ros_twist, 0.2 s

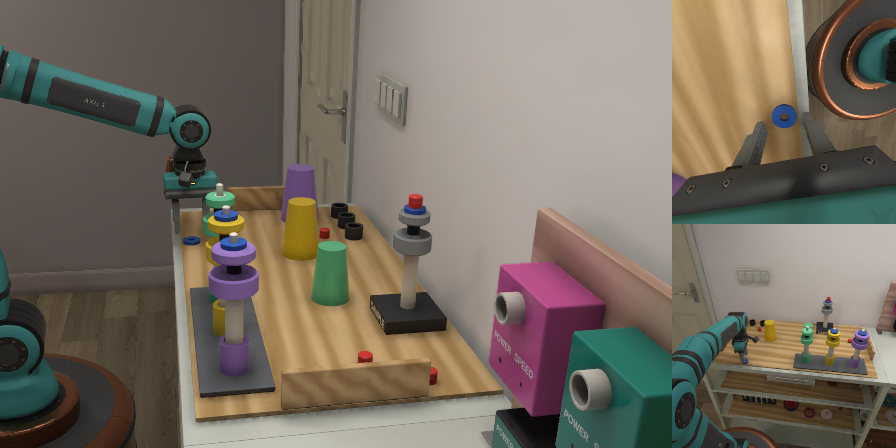R 375 234 866, 0 0 -100, -81 -59 0, 50. Base. Camera 1163 -1150 1436, -29 90 -33, 95 32 4

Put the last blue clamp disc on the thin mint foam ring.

twist: {linear: {x: 0.000, y: 0.002, z: -0.054}, angular: {x: 0.00, y: 0.00, z: 0.00}}
gripper: {position: 0.050}
cmd_vel: {linear: {x: 0.000, y: 0.000}, angular: {z: 0.00}}
